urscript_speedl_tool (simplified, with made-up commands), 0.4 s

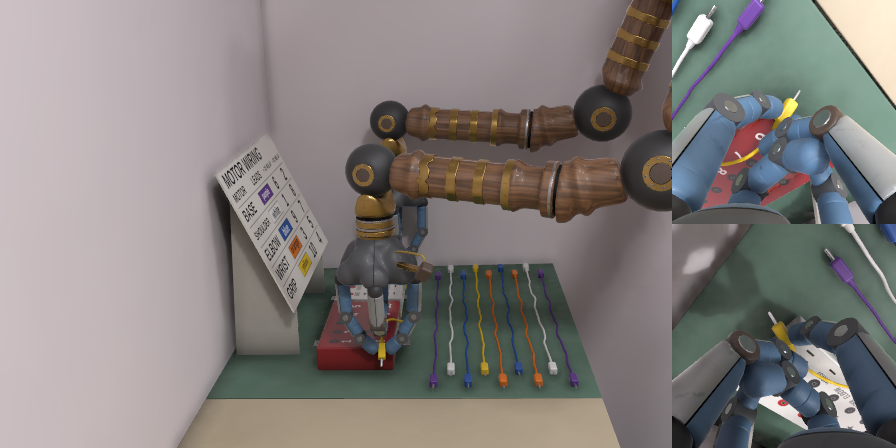R 97 544 1818, 1 100 -1, -12 0 -99, 0, tips 0 17 152, 14 5 178, 0 -24 112, -13 0 178. L 39 547 1337, 0 100 0, -13 0 -99, 0, tips 0 -18 149, 14 -1 179, 0 24 111, -13 1 178. Base. Camera 600, -2 25 97, 100 6 0

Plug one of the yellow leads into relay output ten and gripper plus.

right: speedl(in_tool([0.015, 0.046, -0.081, -0.25, -0.13, 0.45]), a=5)
right: rq_move(255)
right: set_thumb([0.000, 0.002, -0.006])
right: set_index([-0.002, 0.004, -0.003])
right: set_middle([0.000, 0.000, 0.000])
right: set_ring([-0.003, -0.001, 0.001])
left: speedl(in_tool([0.018, -0.086, -0.107, 0.26, -0.11, -0.37]), a=5)
left: rq_move(254)
left: set_thumb([0.000, 0.000, 0.000])
left: set_index([0.000, 0.000, 0.000])
left: set_middle([0.000, 0.000, 0.000])
left: set_ring([0.000, 0.000, 0.000])
set_base([0.001, 0.000, 0.000])
